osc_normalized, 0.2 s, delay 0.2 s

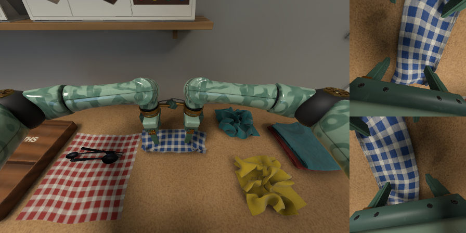R 505 -50 856, 0 10 -99, 100 -1 0, 86. L 500 75 856, 0 -8 -100, -100 0 0, 86. Base. Head 0 46. Camera 194 0 1266, 70 0 -72, 0 -100 0

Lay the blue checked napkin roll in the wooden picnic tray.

[0.000, 0.000, -0.020, 0.000, 0.000, 0.000, -0.57, 0.003, 0.001, -0.016, 0.000, 0.000, 0.000, -0.57, 0.000, 0.000, 0.000, 0.000, 0.000]
